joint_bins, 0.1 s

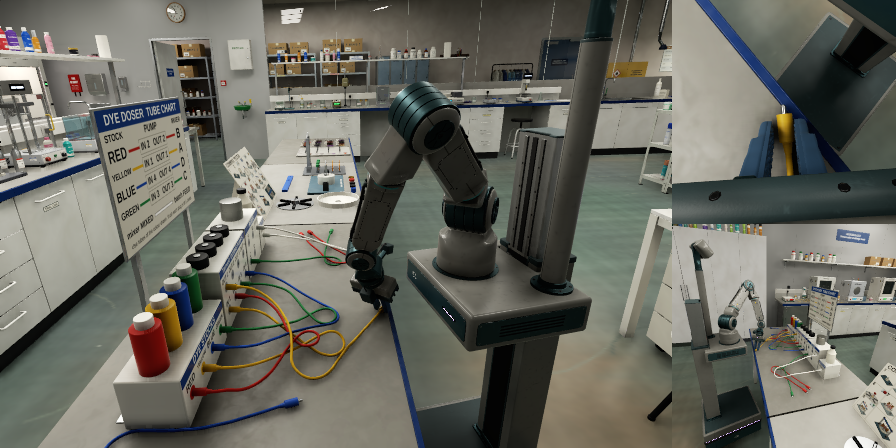R joints -45 46 -41 144 33 26 112, 276 -31 17, -33 -31 -89, -68 73 0, 19. Torso joints 553. Base. Camera 581 835 599, -20 -91 -35, -97 22 -3

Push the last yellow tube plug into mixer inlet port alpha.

128 128 128 128 128 128 128 44 128 128 128 128
